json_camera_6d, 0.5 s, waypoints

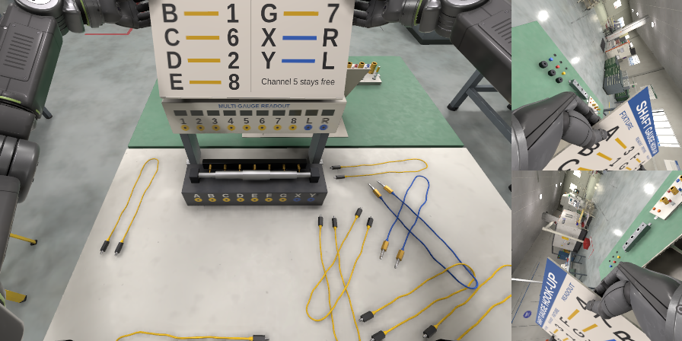R 183 -359 483, -98 -18 -6, 1 -39 92, 0, tips 12 31 104, 15 41 105, 4 42 104, -11 40 103, -23 40 91. L -202 -361 489, 98 -16 -9, -2 38 -92, 0, tips 13 -31 104, 17 -42 105, 4 -41 104, -10 -41 102, -23 -40 91. Base. Head 0 53. Camera 676, 0 -60 -80
{"right": {"position": [0.183, -0.359, 0.483], "rotation": [0.193, -0.904, -0.381, 0.013, -0.386, 0.922], "gripper": 0.000, "thumb": [0.012, 0.031, 0.104], "index": [0.015, 0.041, 0.105], "middle": [0.004, 0.042, 0.104], "ring": [-0.011, 0.040, 0.103], "little": [-0.023, 0.040, 0.091]}, "left": {"position": [-0.202, -0.361, 0.489], "rotation": [-0.185, -0.910, -0.370, -0.020, 0.380, -0.925], "gripper": 0.000, "thumb": [0.013, -0.031, 0.104], "index": [0.017, -0.042, 0.105], "middle": [0.004, -0.041, 0.104], "ring": [-0.010, -0.041, 0.102], "little": [-0.023, -0.040, 0.091]}, "base": [0.000, 0.000, 0.000], "head": [-0.002, 0.919]}

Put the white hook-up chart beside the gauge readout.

{"right": {"position": [0.188, -0.351, 0.516], "rotation": [0.194, -0.907, -0.373, -0.002, -0.381, 0.925], "gripper": 0.000, "thumb": [0.014, 0.046, 0.099], "index": [0.016, 0.030, 0.100], "middle": [0.004, 0.040, 0.103], "ring": [-0.011, 0.038, 0.101], "little": [-0.022, 0.040, 0.092]}, "left": {"position": [-0.197, -0.350, 0.516], "rotation": [-0.196, -0.909, -0.368, 0.001, 0.376, -0.927], "gripper": 0.000, "thumb": [0.014, -0.045, 0.098], "index": [0.017, -0.034, 0.102], "middle": [0.004, -0.036, 0.101], "ring": [-0.010, -0.040, 0.101], "little": [-0.023, -0.040, 0.091]}, "base": [0.000, 0.000, 0.000], "head": [-0.002, 0.918]}
